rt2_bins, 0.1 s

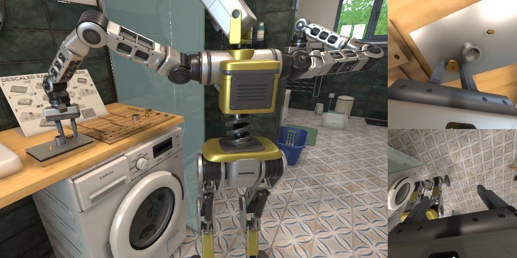R 241 -329 1130, 0 0 -100, 0 -100 0, 110. L 52 687 936, 0 0 -100, -32 95 0, 35. Base. Camera -744 217 1257, 93 -5 -37, -6 -100 -2

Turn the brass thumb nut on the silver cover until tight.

0 128 128 128 128 128 128 0 128 128 128 128 128 127 254 128 128 128
